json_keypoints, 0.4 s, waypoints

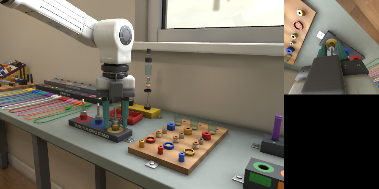R 657 334 39, -1 0 -100, -77 64 1, 36. Base. Camera 277 -80 246, 74 63 -23, 65 -76 2
{"arm": {"points": [657.7, 333.9, 159.2, 678.2, 315.9, 39.1, 634.9, 351.5, 39.4]}, "base": [0.0, 0.0, 0.000]}

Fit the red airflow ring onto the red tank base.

{"arm": {"points": [656.5, 331.2, 219.0, 684.2, 333.4, 98.9, 628.3, 329.3, 99.0]}, "base": [0.1, -0.2, 0.000]}
